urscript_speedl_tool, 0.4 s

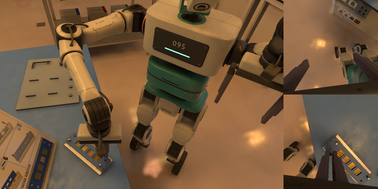R -90 673 312, 0 100 0, -100 0 -6, 9. L 329 430 356, 0 100 0, -86 0 51, 128. Base. Camera 745, 5 74 67, 100 -7 0

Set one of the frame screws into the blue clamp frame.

speedl(in_tool([0.013, -0.006, 0.021, 0.00, 0.00, -0.05]), a=5) # right
rq_move(255) # right
speedl(in_tool([0.000, 0.000, 0.000, 0.00, 0.00, 0.00]), a=5) # left
rq_move(0) # left
set_base([0.000, 0.000, 0.000])
